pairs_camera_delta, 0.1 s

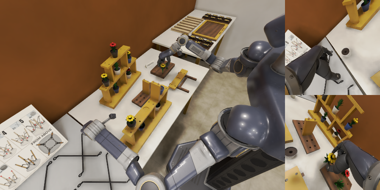R 160 -228 1117, -1 67 75, -100 -4 3, 29, tips 15 16 124, 15 76 125, 6 44 67, -10 41 59, -21 41 54. L -256 215 792, 3 67 74, 71 51 -48, 50, tips 15 -2 125, 15 -91 126, 6 -44 74, -10 -40 67, -21 -39 60. Base. Camera 846, -2 -67 -74

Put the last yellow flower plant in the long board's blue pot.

R: position x=-8 y=+17 z=-45 rotation rx=-0.2 ry=+0.0 rz=-0.1 grip=-16 thumb thumb_x=+0 thumb_y=+6 thumb_z=-1 index index_x=+1 index_y=-5 index_z=+0 middle middle_x=+0 middle_y=+0 middle_z=+0 ring ring_x=+0 ring_y=+0 ring_z=+1 little little_x=+1 little_y=+0 little_z=+1 | L: position x=+0 y=-19 z=+46 rotation rx=+0.3 ry=+0.8 rz=+1.6 thumb thumb_x=+0 thumb_y=+0 thumb_z=+0 index index_x=+0 index_y=+0 index_z=+0 middle middle_x=+0 middle_y=+0 middle_z=+0 ring ring_x=+0 ring_y=+0 ring_z=-1 little little_x=+0 little_y=+0 little_z=+0 | base forward=+0 left=+0 turn_left=+0.0
